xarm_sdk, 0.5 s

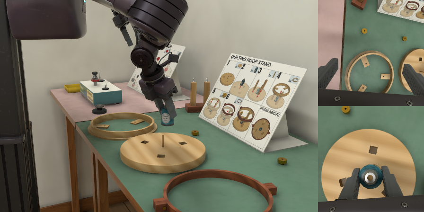R 370 -45 145, 36 23 -91, 54 -84 0, 35. L 313 392 324, 39 -20 -90, 24 -92 31, 110. Base. Camera 173 -1103 471, 15 95 -27, 99 -16 0
right.set_servo_cartesian([369.6, -44.6, 145.5, 179.9, -25.1, 32.9])
right.set_gripper_position(271)
left.set_servo_cartesian([313.3, 392.5, 323.9, 161.1, -17.9, 20.8])
left.set_gripper_position(850)
base.move(0.0, 0.0, 0.0)

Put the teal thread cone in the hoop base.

right.set_servo_cartesian([370.6, -47.7, 145.0, 180.0, -25.2, 32.9])
right.set_gripper_position(196)
left.set_servo_cartesian([314.5, 388.8, 324.8, 161.3, -18.0, 20.8])
base.move(-9.9, 23.2, -1.8)
